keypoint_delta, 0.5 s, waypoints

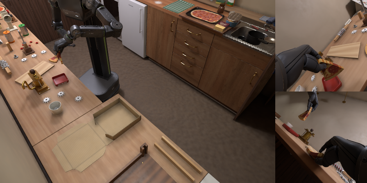R -692 945 1336, -26 60 -76, -19 -80 -57, 10, tips 13 23 104, 13 56 105, 5 36 62, -8 34 55, -18 33 50. L -570 780 1134, -30 95 -13, 87 33 37, 0, tips 13 -31 104, 14 -47 105, 6 -36 60, -8 -34 54, -18 -33 48. Base. Camera 970, 0 73 69, 100 1 0

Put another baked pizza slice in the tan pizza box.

R500501501499495497502506505t500504500i500495500m500500502r500500501l500499500 L500500500t500499500i500500500m500500501r500500500l500500500 B500500500
